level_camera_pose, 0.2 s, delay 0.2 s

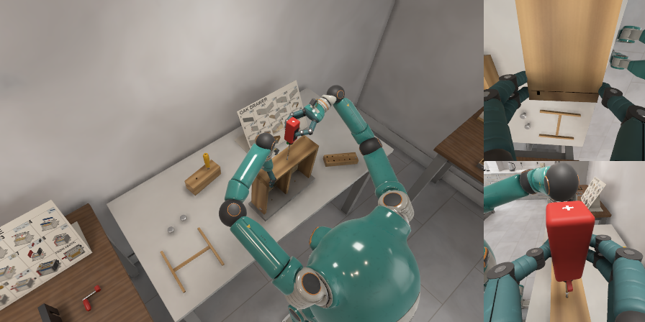R 194 931 846, -76 31 -57, -61 -3 79, 34, tips 0 -22 142, 12 29 148, -12 29 148. L 74 1123 751, 0 100 0, 65 0 -76, 88, tips 0 53 146, 12 -52 147, -12 -52 147. Base. Camera 1403, -1 80 60, 100 2 0
R548733462424531443439497579034t500500500i500500500m500500500 L518781438500600500565500424088t500500500i500500500m500500500 B500500500

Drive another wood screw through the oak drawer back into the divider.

R548735462424531443439497579019t500541473i500462484m500462485 L518781438500600500565500424073t500449486i500542493m500542493
